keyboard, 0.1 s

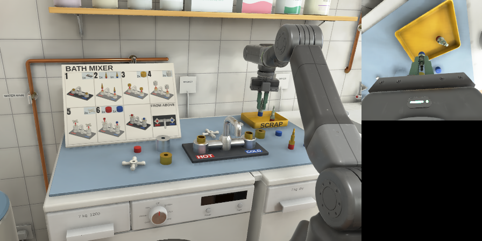R 359 374 1177, 0 100 -1, 99 0 -11, 12. Base. Camera 471, 1 36 93, 100 -3 0

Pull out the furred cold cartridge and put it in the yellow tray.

> f1 w1 x12
